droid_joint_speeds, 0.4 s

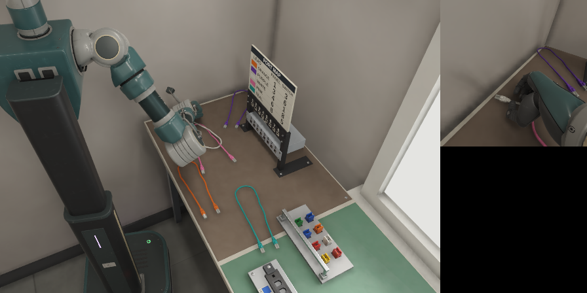R joints -33 29 9 101 7 -27 80, 365 -366 843, 43 35 -83, 60 -80 -3, 7, tips 17 31 107, 18 63 108, 6 43 74, -9 40 66, -21 39 60. Torso joints 880. Base. Camera -835 -306 1908, 67 -12 -73, -18 -98 0

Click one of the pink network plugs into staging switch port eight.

[0.06, 0.02, -0.07, -0.02, -0.07, -0.01, 0.05, 0.93, 0.000, 0.000, 0.000, 0.000, 0.000, 0.000, 0.000, 0.000, 0.000, 0.000, 0.000, 0.000, 0.000, 0.000, 0.000, -0.001, 0.000, 0.000, 0.000]
